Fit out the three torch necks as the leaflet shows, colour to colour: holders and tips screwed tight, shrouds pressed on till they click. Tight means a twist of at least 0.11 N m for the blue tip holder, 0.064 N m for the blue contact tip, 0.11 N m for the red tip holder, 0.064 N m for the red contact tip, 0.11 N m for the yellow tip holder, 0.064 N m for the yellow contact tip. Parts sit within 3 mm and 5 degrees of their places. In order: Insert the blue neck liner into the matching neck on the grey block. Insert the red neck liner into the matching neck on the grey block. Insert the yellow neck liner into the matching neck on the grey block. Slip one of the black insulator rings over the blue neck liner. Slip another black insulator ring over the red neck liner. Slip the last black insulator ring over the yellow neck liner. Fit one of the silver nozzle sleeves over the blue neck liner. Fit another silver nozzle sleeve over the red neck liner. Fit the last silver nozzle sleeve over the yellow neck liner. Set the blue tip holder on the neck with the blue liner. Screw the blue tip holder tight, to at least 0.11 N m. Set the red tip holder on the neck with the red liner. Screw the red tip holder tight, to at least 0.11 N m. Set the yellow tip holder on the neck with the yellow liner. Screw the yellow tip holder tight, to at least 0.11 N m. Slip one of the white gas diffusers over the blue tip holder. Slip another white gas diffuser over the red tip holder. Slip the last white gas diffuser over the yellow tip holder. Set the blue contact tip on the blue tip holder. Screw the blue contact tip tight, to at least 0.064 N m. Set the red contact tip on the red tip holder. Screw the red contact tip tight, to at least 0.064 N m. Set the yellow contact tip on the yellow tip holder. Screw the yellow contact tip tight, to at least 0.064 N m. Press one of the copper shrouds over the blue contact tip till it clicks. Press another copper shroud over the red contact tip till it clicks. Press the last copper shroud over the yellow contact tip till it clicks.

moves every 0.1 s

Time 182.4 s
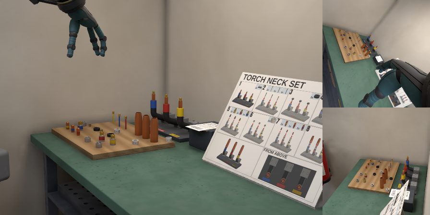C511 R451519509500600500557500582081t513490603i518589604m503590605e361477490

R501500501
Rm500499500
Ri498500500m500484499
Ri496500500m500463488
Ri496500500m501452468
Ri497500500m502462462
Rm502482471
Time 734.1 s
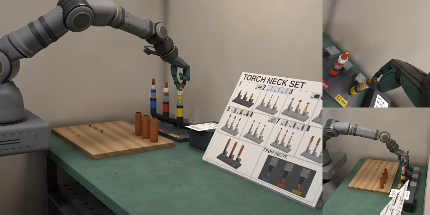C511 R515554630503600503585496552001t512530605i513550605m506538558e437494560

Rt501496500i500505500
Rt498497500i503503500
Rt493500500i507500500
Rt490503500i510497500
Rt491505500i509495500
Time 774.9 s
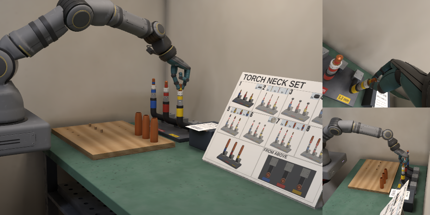C511 R515555630500600500596500529000t510531604i514548605m506537554e435494567

R500499501500514500500e494499514
R500499500500514500500t508527487m500501499
R500499500500513500500
R500499500500512500500
R500499500500511499500t510527487i504475487
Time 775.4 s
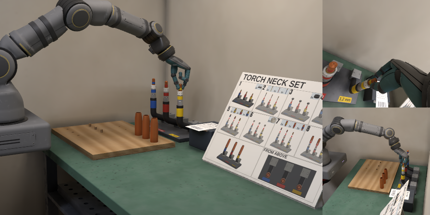C511 R515555630500600500599500511000t508531604i514548605m506538553e433494572

hold
R500499500500504500500t512527487
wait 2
Rt512521491i503482492
Rt512518493i502485494
Rt511515495i502488496
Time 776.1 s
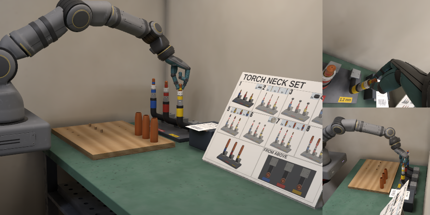C511 R515555631500600500600500504000t509531604i513548605m506538553e433494573

R500499500500502500500t512520492i503484493
R500499500500505500500t512523491i503481492
R500499501500508500500t512525489i504478490
R500499501500509500500t512527487i505477489
R500499502500510500500t511528486i505476488
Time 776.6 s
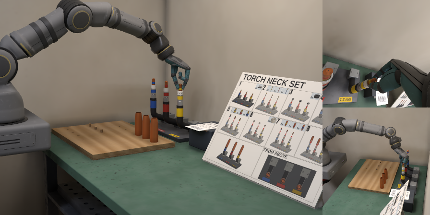C511 R515555630500600500600500497000t510531605i513548605m506538553e433495575

R500499501500510500500t512528486
R500499501500510499500
R500499501500510499500
R500499501500508500500
R500500500500500500500
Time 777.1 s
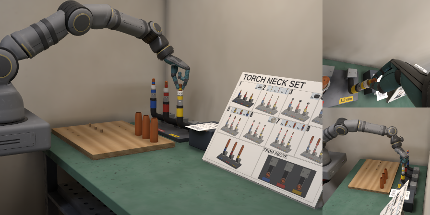C511 R515555630500600500598500482000t509531604i514548605m506538553e432497578

hold
Rt515528486
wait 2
Rt513526488i504479490
Rt506512496i501490496
Rt500499500i500501500
Rt500499500
